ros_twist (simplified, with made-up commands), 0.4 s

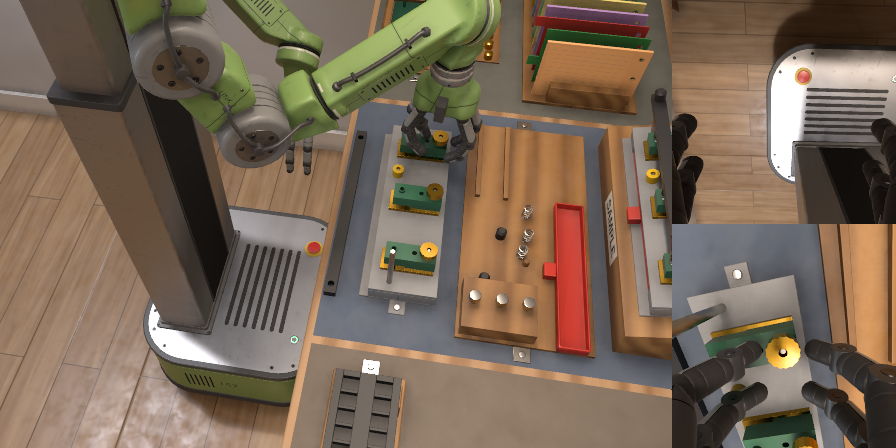R 396 -38 892, 0 0 -100, 98 -17 0, 32, tips 19 -24 146, 18 24 147, -18 22 146, -18 -21 146. L 126 180 602, 0 0 -100, 0 -100 0, 126, tips 18 74 147, 18 -74 147, -18 -74 147, -18 74 147. Base. Camera 357 -750 1692, -10 55 -83, 99 17 -1

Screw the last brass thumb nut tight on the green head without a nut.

right_twist: {linear: {x: 0.031, y: 0.010, z: 0.000}, angular: {x: 0.00, y: 0.00, z: 2.00}}
right_gripper: {position: 0.031}
right_thumb: {thumb_x: 0.000, thumb_y: 0.000, thumb_z: 0.000}
right_index: {index_x: 0.000, index_y: 0.000, index_z: 0.000}
right_middle: {middle_x: 0.000, middle_y: 0.000, middle_z: 0.000}
right_ring: {ring_x: 0.000, ring_y: -0.003, ring_z: 0.001}
left_twist: {linear: {x: 0.000, y: 0.000, z: 0.000}, angular: {x: 0.00, y: 0.00, z: 0.00}}
left_gripper: {position: 0.126}
left_thumb: {thumb_x: 0.000, thumb_y: 0.000, thumb_z: 0.000}
left_index: {index_x: 0.000, index_y: 0.000, index_z: 0.000}
left_middle: {middle_x: 0.000, middle_y: 0.000, middle_z: 0.000}
left_ring: {ring_x: 0.000, ring_y: 0.000, ring_z: 0.000}
cmd_vel: {linear: {x: 0.000, y: 0.000}, angular: {z: 0.000}}
